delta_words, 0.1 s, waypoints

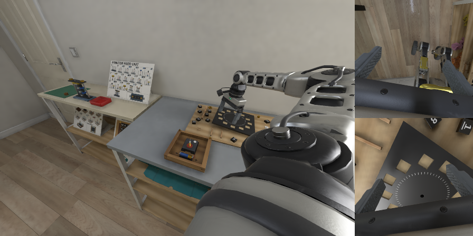R 278 361 552, -8 100 2, -31 -5 95, 110. L -425 111 -88, 0 100 0, 66 0 75, 110. Base. Head -49 34. Camera 428, 0 57 82, 100 0 0

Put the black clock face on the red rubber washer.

R right 6 down 13 away 7 tipaway 0 L right 0 B500500500 E501500
